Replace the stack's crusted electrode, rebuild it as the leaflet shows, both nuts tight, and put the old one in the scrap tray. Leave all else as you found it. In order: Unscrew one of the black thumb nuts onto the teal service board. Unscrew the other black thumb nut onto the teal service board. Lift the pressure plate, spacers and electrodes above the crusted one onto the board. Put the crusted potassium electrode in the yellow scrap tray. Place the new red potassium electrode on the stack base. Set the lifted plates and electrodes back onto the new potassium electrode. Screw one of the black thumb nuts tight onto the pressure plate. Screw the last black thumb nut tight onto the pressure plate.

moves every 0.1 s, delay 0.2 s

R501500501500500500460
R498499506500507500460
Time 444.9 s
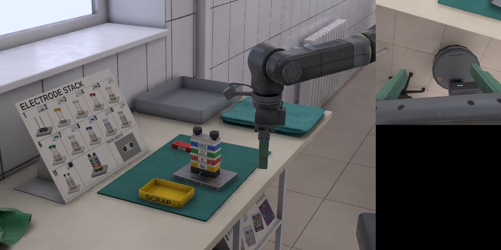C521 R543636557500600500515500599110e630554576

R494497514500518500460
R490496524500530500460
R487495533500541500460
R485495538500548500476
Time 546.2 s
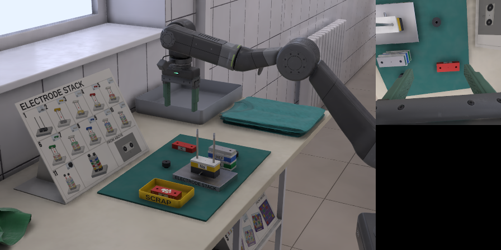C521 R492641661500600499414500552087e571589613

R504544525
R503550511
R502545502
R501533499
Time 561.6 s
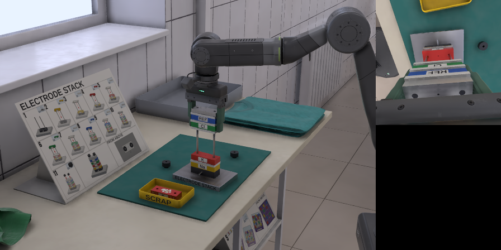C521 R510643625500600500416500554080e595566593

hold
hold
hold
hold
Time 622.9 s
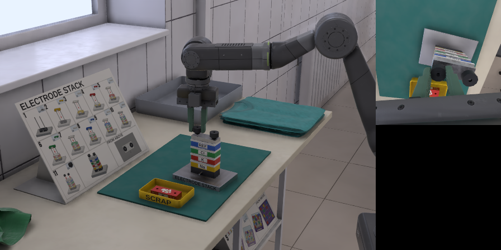C521 R504647628500600499594500466024e589570595

R502499500500554500500
R502499500500551499500
R502499500500544499500
R502499500500526500500
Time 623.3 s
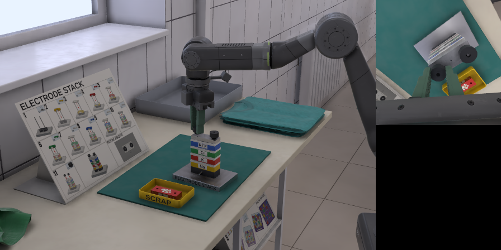C521 R504647628499600500538500407024e589570595

hold
hold
hold
R502499500500500500510
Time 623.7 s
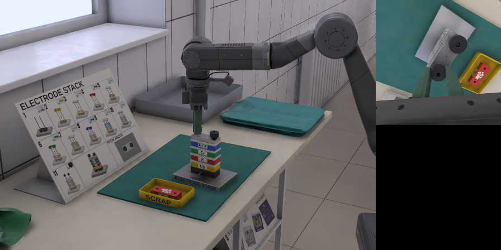C521 R504647628499600500506500400024e589570595

R502499500500500500509
hold
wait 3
R501500500500489500500
R501500500500471500500
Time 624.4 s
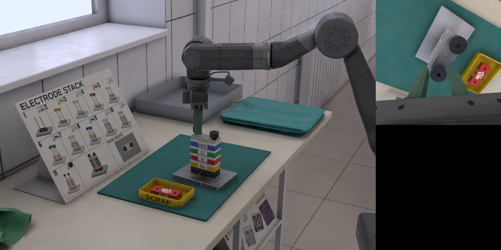C521 R505647628499600500506500400033e589569595

R501499499500456500500
R501499499500448500500
R501499500500444500500
R501499500500443500500
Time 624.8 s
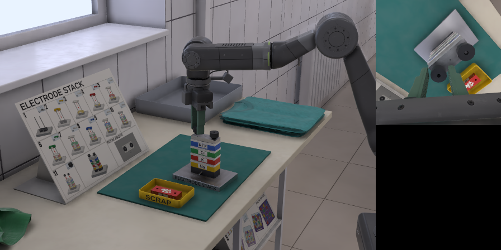C521 R505647628500600500544500410033e589570595

R501499500500443500500
R501499499500443500500
R501499499500443500500
R501499500500443500500
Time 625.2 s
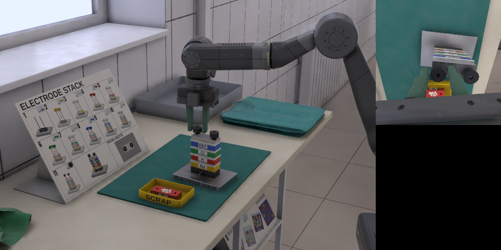C521 R505647628500600500597500475033e589570595

R501499500500443500500
R501499500500443501500
R501499499500443501500
R501499500501444500500
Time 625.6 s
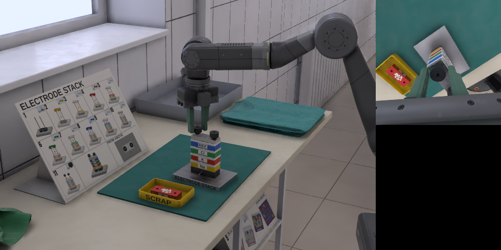C521 R505647628500600500581500558033e589570595

R501499500501444500500
R501499499500443500500
R501499499500443500500
R501499500500443500500
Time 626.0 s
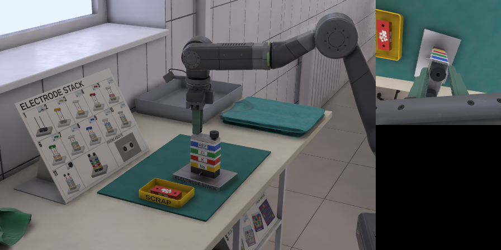C521 R505647628500600500508500600033e589570595

R501499500500443500500
R501499500500443500500
R501500500500443501500
R501500500500443501500
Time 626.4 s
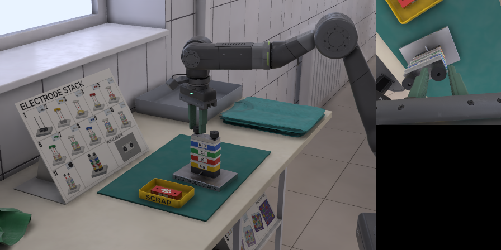C521 R505647628500600500437500578033e589570595

R501499500501443500500
R501499499501443500500
R501499499500446500500
R501499500500451500500
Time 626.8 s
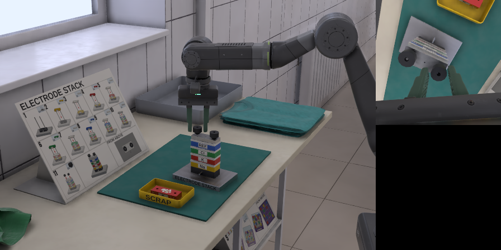C521 R505647629500600500400500491033e589570595

R501499500500464500500
R501499499500483501500
hold
R501499500500500500500
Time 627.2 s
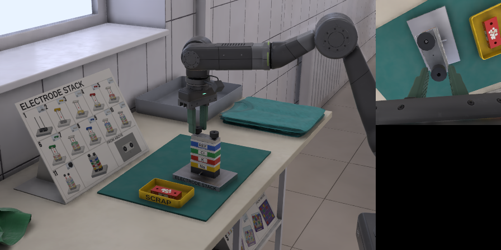C521 R505647628500600500431500428033e589570595

hold
hold
R501499500500500500494
hold
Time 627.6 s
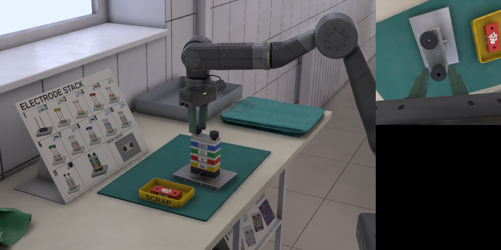C521 R504647628500600500434500425033e589570595

hold
hold
R501500499500500500494
hold
R501500500500500500494
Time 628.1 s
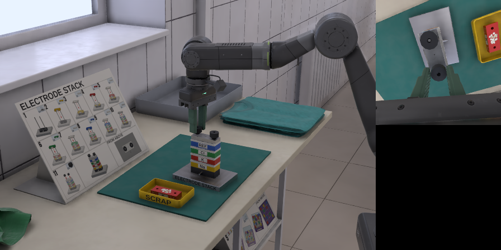C521 R505647629500600500434500425027e589570595

hold
R501500500500504500500
R501500500500509500500
R501500500500520500500
R501500500500533500500
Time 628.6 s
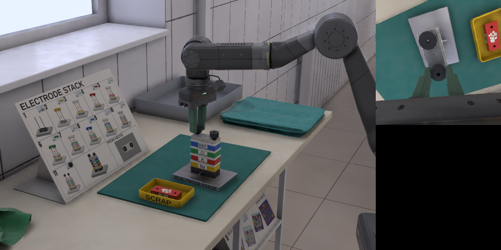C521 R504647628500600500430500428024e589570595

R501500500500544500500
R501500500500551500500
R501500500500555500500
R501500500500556500500
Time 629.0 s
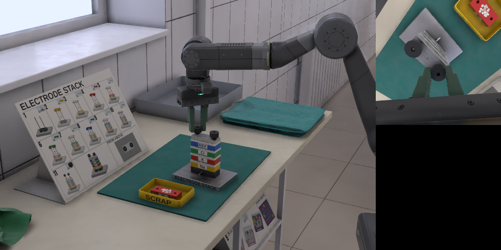C521 R504647628500600500406500466024e589570595

R501500500500556500500
R501500500500556500500
R501500500500556500500
R501500500500556500500
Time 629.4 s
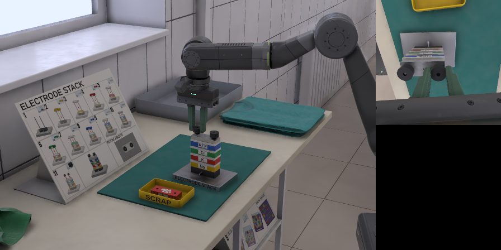C521 R504647628500600500418500557024e589570595

R501500500500556500500
R501500500500556500500
R501500500500555500500
R501500500500555500500
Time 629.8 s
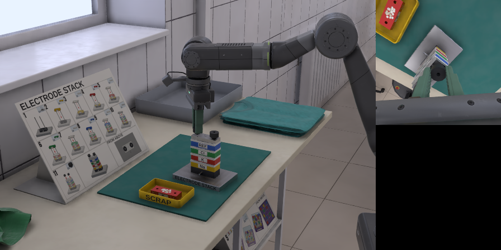C521 R505647628500600500489500599024e589570595

R501500500500556500500
R501500500500556500500
R501500500500556500500
R501500500500556500500
